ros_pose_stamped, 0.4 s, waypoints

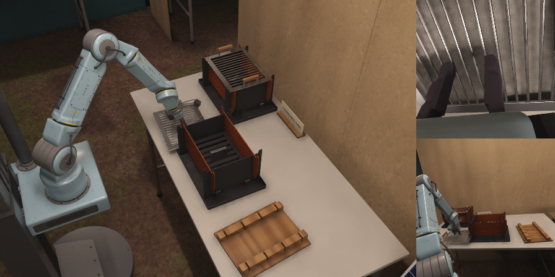R 573 125 40, 31 -2 -95, -8 -100 0, 38. Base. Camera 161 -1140 1300, 27 65 -72, 91 -40 -2
pose: {position: {x: 0.5732, y: 0.1255, z: 0.0405}, orientation: {x: 0.987, y: -0.039, z: 0.156, w: 0.004}}
gripper: {position: 0.0380}
base: {forward: 0.0000, left: 0.0000, turn_left: 0.000}

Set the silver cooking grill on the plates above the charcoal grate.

pose: {position: {x: 0.5742, y: 0.1247, z: 0.0328}, orientation: {x: 0.986, y: -0.029, z: 0.158, w: 0.042}}
base: {forward: 0.0001, left: 0.0000, turn_left: 0.000}
